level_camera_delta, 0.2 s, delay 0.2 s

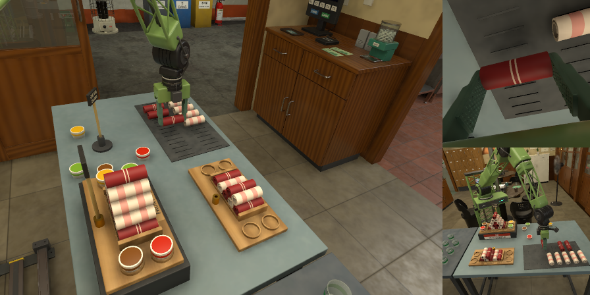R -125 534 856, 0 100 0, 86 0 51, 77. Base. Camera 595, 6 60 80, 100 -9 0

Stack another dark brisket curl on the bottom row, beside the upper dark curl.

R557477424500501500498 B500500500
